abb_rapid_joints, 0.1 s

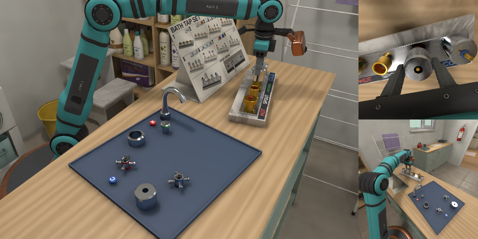R joints -3 18 77 0 85 21, 843 34 105, 0 0 -100, 32 95 0, 53. Base. Camera 567 -1078 652, -2 82 -58, 100 2 -1
MoveAbsJ [-2.5,18.3,77.1,-0.1,84.6,21.3], vmax, fine, tool0;
g_MoveTo 53.2;
Set_base [0.0,0.0,0.0];

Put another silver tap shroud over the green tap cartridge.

MoveAbsJ [-2.5,18.3,78.7,-0.1,82.9,21.3], vmax, fine, tool0;
g_MoveTo 43.2;
